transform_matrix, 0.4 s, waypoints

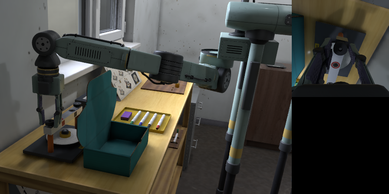R 714 429 130, 0 0 -100, 97 23 0, 37. Base. Camera 227 1205 521, 21 -92 -32, -97 -25 7
matrix: -0.229 0.973 -0.002 0.714 0.973 0.229 0.001 0.429 0.002 -0.002 -1.000 0.130; gripper: 0.037
base: 0.000 0.000 0.000

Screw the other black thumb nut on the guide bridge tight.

matrix: -0.902 0.433 -0.002 0.714 0.433 0.902 0.001 0.429 0.002 0.000 -1.000 0.131
